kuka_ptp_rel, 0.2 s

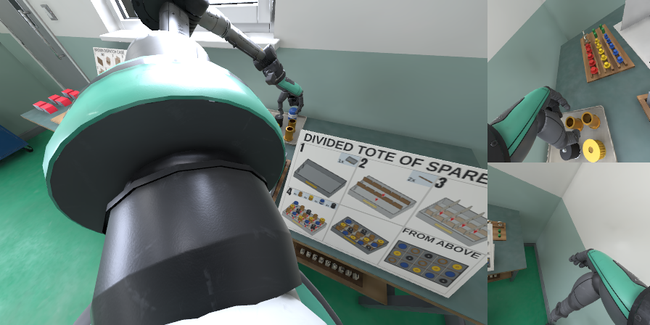R joints 10 124 32 102 117 -79 28, 417 -310 527, 1 0 -100, 100 0 1, 96, tips 15 -12 123, 21 106 124, 4 106 125, -13 107 122, -28 104 102. L joints -5 115 -34 82 -5 40 97, 407 580 139, 0 -1 -100, -91 41 0, 28, tips 15 -17 124, 15 -76 125, 7 -44 74, -10 -40 66, -22 -39 60. Torso joints 281. Base. Head 71 48. Camera 62 74 532, 15 63 -76, 94 -33 -8

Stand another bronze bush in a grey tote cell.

L: PTP_REL {A1 -12.57, A2 -1.07, A3 11.56, A4 -6.55, A5 -0.95, A6 -2.62, A7 7.51}
